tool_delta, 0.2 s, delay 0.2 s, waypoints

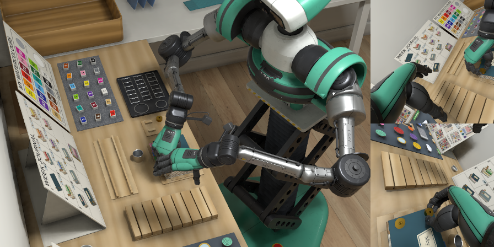R -36 1501 1337, 0 100 1, -43 1 -90, 14, tips 14 32 124, 23 62 125, 6 60 124, -9 41 57, -21 40 52. L -10 1347 1167, -21 98 8, 93 22 -29, 96, tips 15 12 123, 21 -106 124, 4 -106 125, -13 -107 122, -28 -104 102. Base. Camera 1553, 1 70 71, 100 -1 0

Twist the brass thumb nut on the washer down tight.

R500500500500500565486t503514495i499493497m500496498r500500499l500500500 L499500500500500499500 B500500500
